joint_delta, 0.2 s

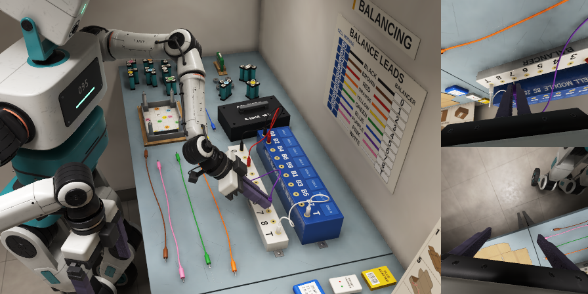R joints 119 83 -103 116 -83 98 -146, 380 -400 193, 9 0 -100, 0 100 0, 128. L joints 102 -5 -126 75 65 -66 109, 633 7 79, 67 19 -72, -27 96 0, 10. Torso joints 356. Base. Camera 730 -879 982, -19 75 -63, 97 25 0

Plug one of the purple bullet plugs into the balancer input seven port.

R499500499500500499500500 L495502503499495498500490
